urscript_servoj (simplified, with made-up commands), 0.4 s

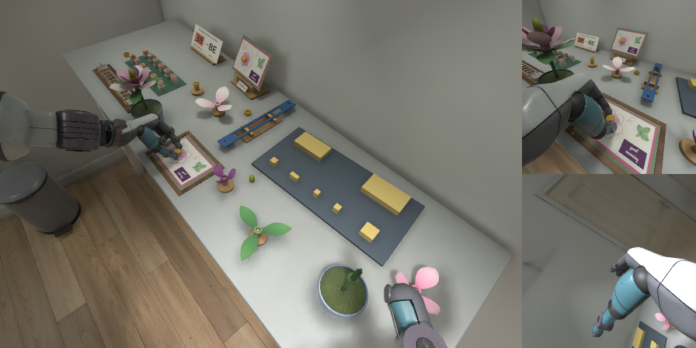R joints 66 24 -47 131 -18 -75 143, 706 39 1286, 70 71 7, 71 -71 2, 119, tips 21 -14 152, 30 130 154, 6 130 155. L joints -43 77 40 105 32 -31 112, 579 698 881, 49 -29 -82, -50 -87 1, 6, tips 21 -39 153, 24 -76 154, 9 -55 86. Torso joints 486. Camera 557 100 1473, 28 54 -79, 89 -45 1
right: servoj([1.1492, 0.4177, -0.8264, 2.2813, -0.3144, -1.3046, 2.4918])
right: rq_move(0)
right: set_thumb([0.021, -0.014, 0.152])
right: set_index([0.030, 0.130, 0.154])
right: set_middle([0.006, 0.130, 0.155])
left: servoj([-0.7543, 1.3484, 0.7046, 1.8256, 0.5528, -0.5342, 1.9514])
left: rq_move(242)
left: set_thumb([0.021, -0.039, 0.153])
left: set_index([0.024, -0.076, 0.154])
left: set_middle([0.009, -0.055, 0.086])
set_torso([0.486])

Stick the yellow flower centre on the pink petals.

left: rq_move(226)
left: set_thumb([0.021, -0.034, 0.153])
left: set_index([0.023, -0.081, 0.155])
left: set_middle([0.009, -0.054, 0.090])
